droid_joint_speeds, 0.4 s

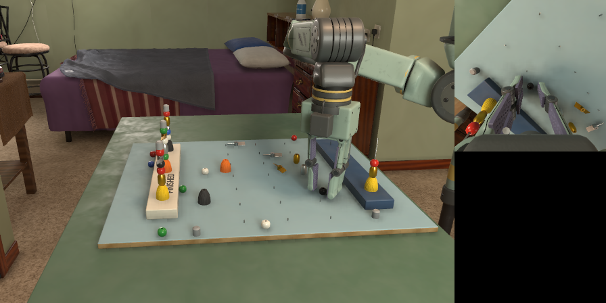R joints 44 101 -74 129 -71 96 -145, 550 134 34, -1 0 -100, 79 -61 0, 28. Torso joints 599. Base. Camera 774 783 355, -7 -93 -37, -100 8 0

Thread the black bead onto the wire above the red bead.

[0.01, -0.01, -0.01, 0.01, -0.01, 0.00, 0.00, 0.93, 0.000, 0.000, 0.000, 0.000]
